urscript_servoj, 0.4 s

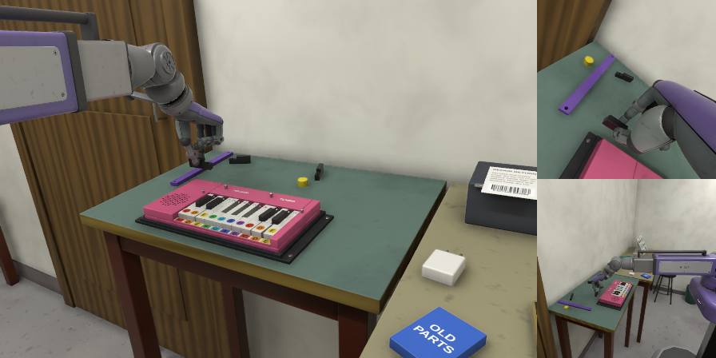R joints -5 85 84 -7 -49 14, 718 57 938, -2 2 -100, 99 -10 -2, 0, tips 18 40 123, 20 61 122, 6 36 87, -9 32 78, -19 32 71. Torso joints 694. Base. Camera 31 -453 1214, 83 42 -37, 43 -90 -7
servoj([-0.0875, 1.4765, 0.084, -0.1305, -0.8623, 0.2494])
rq_move(255)
set_thumb([0.018, 0.040, 0.123])
set_index([0.020, 0.061, 0.122])
set_middle([0.006, 0.036, 0.087])
set_ring([-0.009, 0.032, 0.078])
set_little([-0.019, 0.032, 0.071])
set_torso([0.694])
set_base([0.000, 0.000, 0.0000])

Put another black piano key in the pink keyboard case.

servoj([0.1560, 1.4743, 0.071, 0.4600, -1.0310, -0.8237])
set_thumb([0.019, 0.051, 0.119])
set_index([0.020, 0.053, 0.120])
set_middle([0.007, 0.036, 0.086])
set_ring([-0.009, 0.031, 0.077])
set_little([-0.018, 0.033, 0.071])
set_base([0.000, 0.000, -0.0001])
